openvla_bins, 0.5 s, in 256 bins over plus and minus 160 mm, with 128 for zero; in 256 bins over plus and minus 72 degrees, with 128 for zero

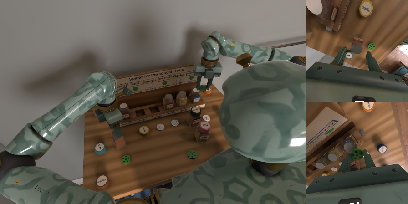R 240 -73 748, 2 73 69, 100 3 -6, 36. L -147 102 603, 2 73 69, 55 57 -61, 58. Base. Camera 609, -2 -72 -69

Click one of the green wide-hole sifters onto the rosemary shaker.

115 123 138 127 124 123 59 128 128 128 128 128 128 133 128 128 128
